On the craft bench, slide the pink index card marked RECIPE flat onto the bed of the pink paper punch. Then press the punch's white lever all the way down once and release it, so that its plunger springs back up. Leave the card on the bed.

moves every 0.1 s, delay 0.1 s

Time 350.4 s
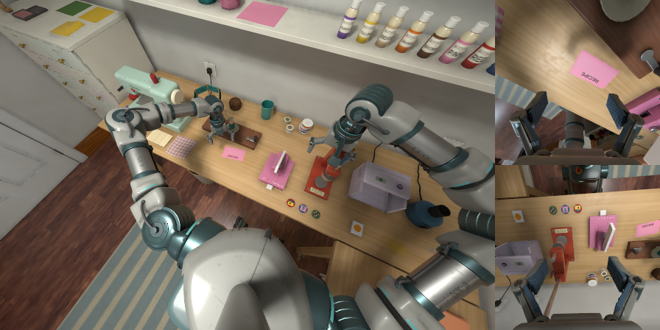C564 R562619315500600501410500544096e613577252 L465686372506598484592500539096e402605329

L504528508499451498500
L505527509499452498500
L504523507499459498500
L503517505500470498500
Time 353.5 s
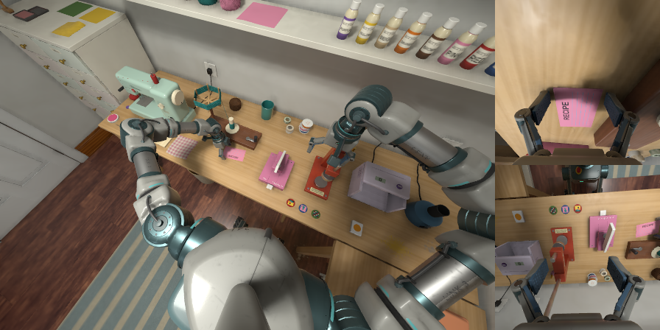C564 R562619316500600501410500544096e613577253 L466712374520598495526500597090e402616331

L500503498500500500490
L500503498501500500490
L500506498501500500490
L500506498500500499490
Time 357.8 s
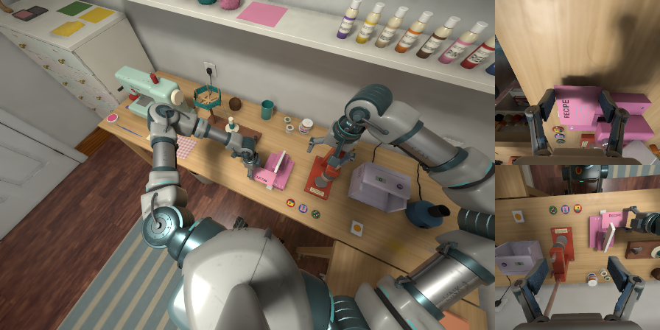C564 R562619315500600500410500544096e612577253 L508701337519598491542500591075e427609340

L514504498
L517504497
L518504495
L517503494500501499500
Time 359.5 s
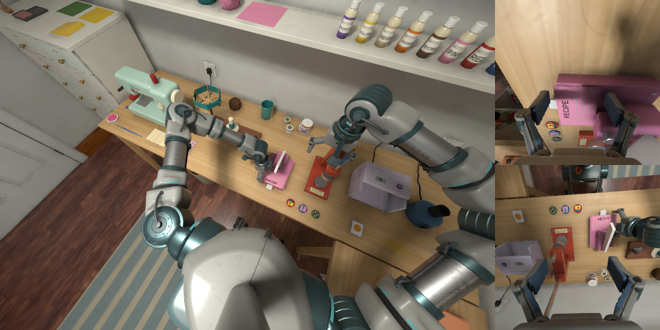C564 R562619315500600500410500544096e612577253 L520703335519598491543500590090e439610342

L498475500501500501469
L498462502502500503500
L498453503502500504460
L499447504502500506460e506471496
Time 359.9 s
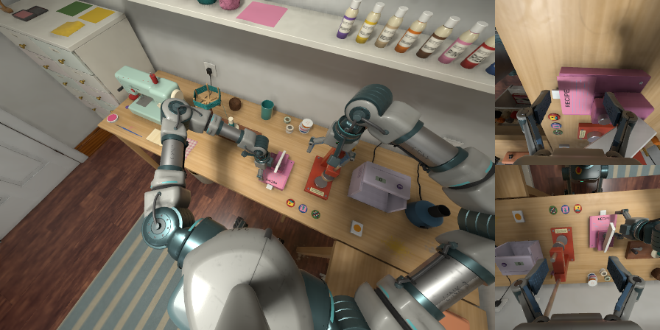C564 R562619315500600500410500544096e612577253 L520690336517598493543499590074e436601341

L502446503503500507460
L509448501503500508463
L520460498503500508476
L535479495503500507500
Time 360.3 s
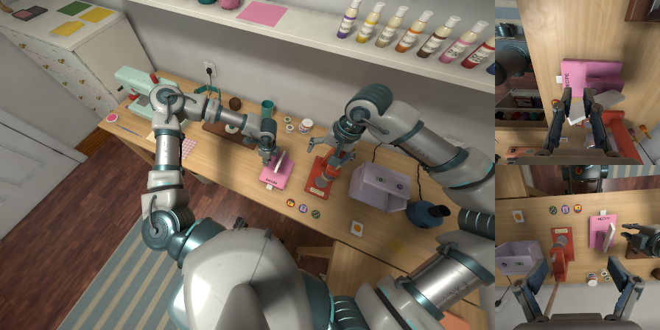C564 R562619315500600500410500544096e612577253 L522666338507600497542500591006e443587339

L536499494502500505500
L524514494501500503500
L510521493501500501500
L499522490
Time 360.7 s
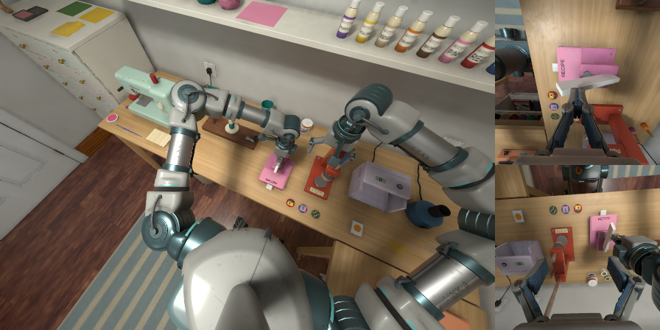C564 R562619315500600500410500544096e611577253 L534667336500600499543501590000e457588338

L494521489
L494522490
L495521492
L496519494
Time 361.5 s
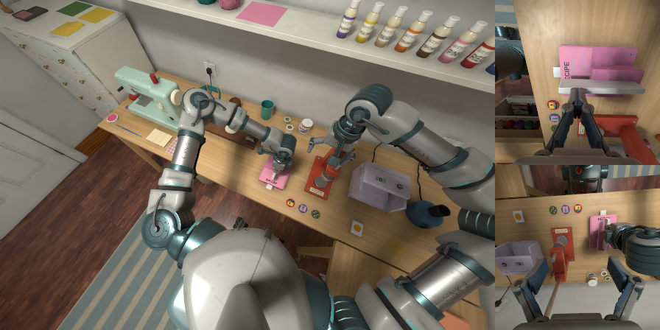C564 R562619315500600501410500544096e612577253 L533682331500600501543499590000e459594340

hold
hold
L498507498
L498503499
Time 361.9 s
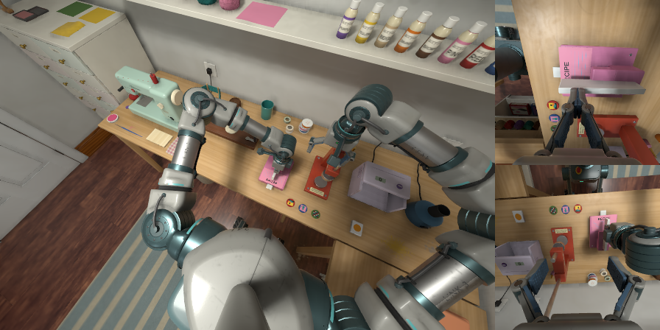C564 R562619316500600501410500544096e612577253 L533682331500600501543499590000e459594340

L499495500
L500484503
L502475506
L503470508
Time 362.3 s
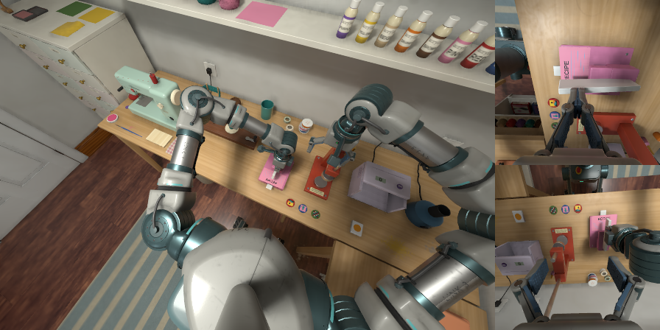C564 R562619315500600500410500544096e612577253 L533677332500600500543500590000e458592339

L503466508
L495464508500500500539
L480464506
L469468504500500500540
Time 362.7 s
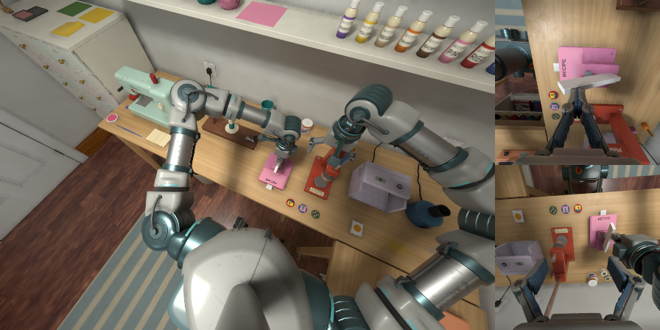C564 R562619315500600501410500544096e611577253 L530660336500600500543500590006e451584337

L464474503500500500540
L468481502500500500540
L477487501500500501540
L487492500500500501533
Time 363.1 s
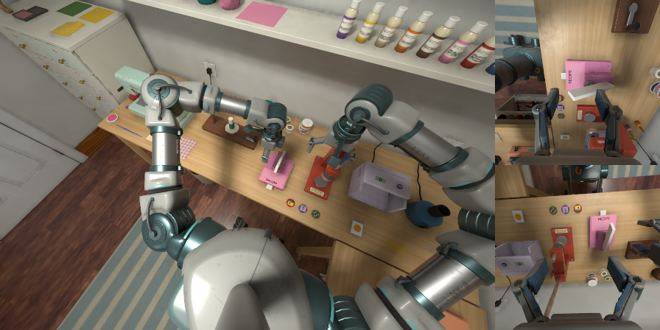C564 R562619315500600501410500544096e612577253 L518651337500600500543500590075e438581336

hold
hold
hold
hold
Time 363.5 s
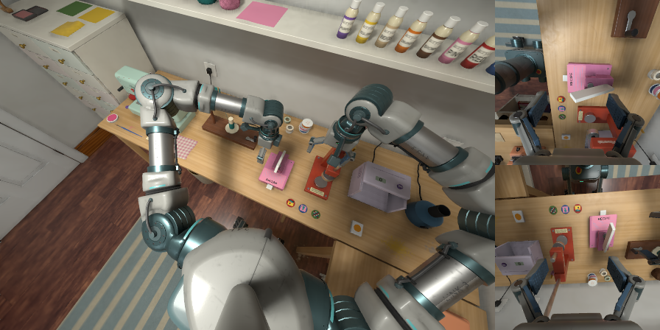C564 R562619315500600500410500544096e612577253 L517650337500600500543500590096e436581335

hold
hold
hold
hold
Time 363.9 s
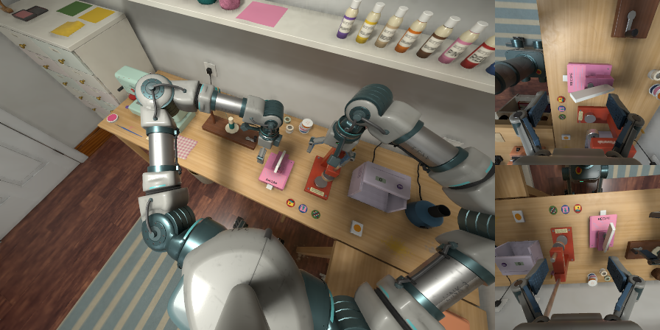C564 R562619315500600500410500544096e612577253 L517650337500600500543500590096e436581335

hold
hold
hold
hold
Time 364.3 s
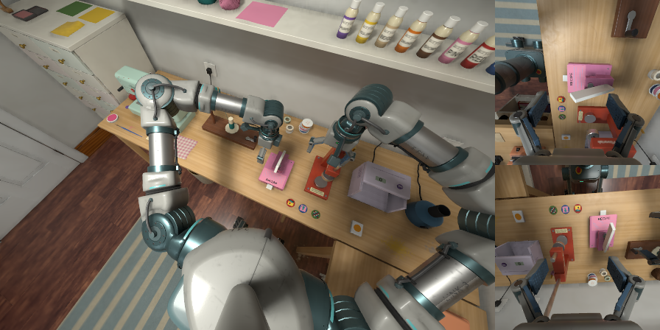C564 R562619315500600500410500544096e612577253 L517650337500600500543500590096e436581335

done
